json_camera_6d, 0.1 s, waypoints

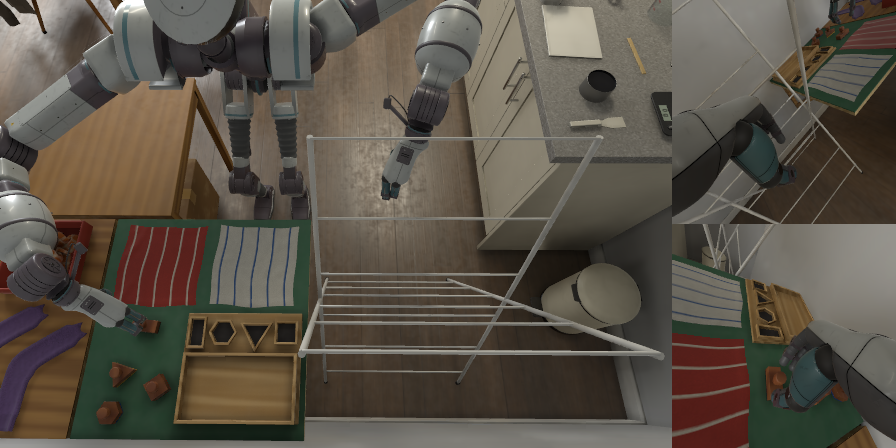R -559 243 1106, 1 36 93, 83 52 -21, 46, tips 21 25 153, 30 91 155, 6 91 154. L 156 -107 1140, 1 38 93, 39 -86 35, 28, tips 21 -24 153, 22 -91 154, 8 -54 93. Base. Camera 1210, -1 -37 -93
{"right": {"position": [-0.559, 0.243, 1.106], "rotation": [0.565, -0.773, 0.289, 0.825, 0.523, -0.213], "gripper": 0.046, "thumb": [0.021, 0.025, 0.153], "index": [0.030, 0.091, 0.155], "middle": [0.006, 0.091, 0.154]}, "left": {"position": [0.156, -0.107, 1.140], "rotation": [-0.923, -0.354, 0.153, 0.386, -0.855, 0.346], "gripper": 0.028, "thumb": [0.021, -0.024, 0.153], "index": [0.022, -0.091, 0.154], "middle": [0.008, -0.054, 0.093]}, "base": [0.000, 0.000, 0.000]}

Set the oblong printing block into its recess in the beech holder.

{"right": {"position": [-0.550, 0.263, 1.112], "rotation": [0.546, -0.780, 0.307, 0.838, 0.506, -0.205], "gripper": 0.046, "thumb": [0.021, 0.025, 0.153], "index": [0.030, 0.092, 0.155], "middle": [0.006, 0.091, 0.154]}, "left": {"position": [0.156, -0.107, 1.140], "rotation": [-0.923, -0.355, 0.152, 0.386, -0.855, 0.348], "gripper": 0.028, "thumb": [0.022, -0.025, 0.153], "index": [0.021, -0.091, 0.154], "middle": [0.008, -0.054, 0.093]}, "base": [0.000, 0.000, 0.000]}
